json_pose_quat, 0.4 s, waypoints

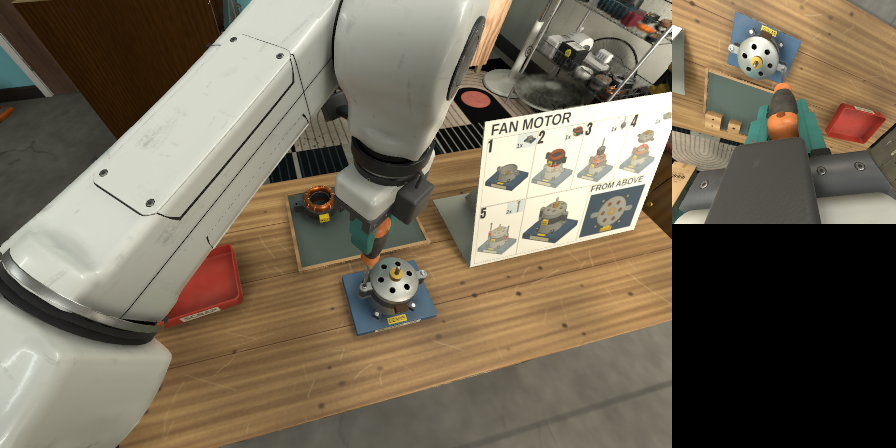R 700 94 265, 1 1 -100, -56 83 0, 31. Base. Head -12 56. Camera 512 181 578, 55 -11 -83, -20 -98 0
{"arm": {"position": [0.700, 0.094, 0.265], "rotation": [0.007, -0.291, 0.957, 0.001], "gripper": 0.031}, "base": [0.000, 0.000, 0.000], "head": [-0.204, 0.973]}

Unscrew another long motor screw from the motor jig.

{"arm": {"position": [0.697, 0.096, 0.264], "rotation": [0.006, -0.688, 0.726, 0.003], "gripper": 0.000}, "head": [-0.203, 0.973]}
